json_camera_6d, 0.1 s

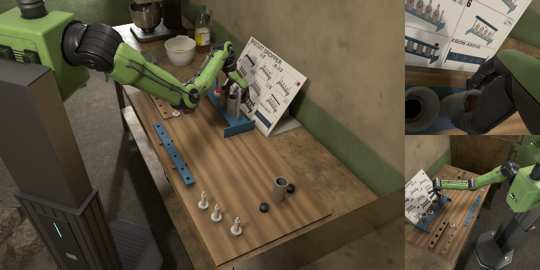R 134 -156 1411, -25 79 56, 96 27 3, 40, tips 26 20 124, 23 74 125, 7 77 125, -10 43 56. Base. Camera 969, 0 -75 -66
{"arm": {"position": [0.134, -0.156, 1.411], "rotation": [0.125, -0.543, 0.830, 0.961, 0.273, 0.034], "gripper": 0.040, "thumb": [0.026, 0.020, 0.124], "index": [0.023, 0.074, 0.125], "middle": [0.007, 0.077, 0.125], "ring": [-0.010, 0.043, 0.056]}, "base": [0.000, 0.000, 0.000]}

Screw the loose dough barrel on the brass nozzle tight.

{"arm": {"position": [0.133, -0.156, 1.411], "rotation": [0.122, -0.541, 0.832, 0.961, 0.274, 0.037], "gripper": 0.054, "thumb": [0.019, 0.010, 0.124], "index": [0.023, 0.082, 0.125], "middle": [0.006, 0.084, 0.125], "ring": [-0.010, 0.041, 0.060]}, "base": [0.000, 0.000, 0.000]}
